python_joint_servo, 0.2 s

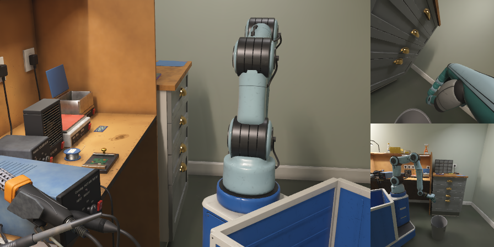R joints 52 4 66 108 -19 -60 2, 633 -348 539, 36 -22 -91, 75 -51 42, 0, tips 18 47 148, 21 65 149, 8 53 75, -12 51 66, -26 49 61. Camera -652 950 1282, 76 -59 -29, -61 -79 0
arm.servo_j([0.900, 0.068, 1.156, 1.880, -0.330, -1.043, 0.030])
arm.gripper.move(0.000)
arm.move_thumb(0.018, 0.047, 0.148)
arm.move_index(0.021, 0.065, 0.149)
arm.move_middle(0.008, 0.053, 0.075)
arm.move_ring(-0.012, 0.051, 0.066)
arm.move_little(-0.026, 0.049, 0.061)

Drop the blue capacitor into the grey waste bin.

arm.servo_j([0.907, 0.240, 1.216, 1.696, -0.171, -1.091, -0.006])
arm.move_thumb(0.020, 0.063, 0.142)
arm.move_index(0.022, 0.050, 0.143)
arm.move_little(-0.025, 0.049, 0.061)
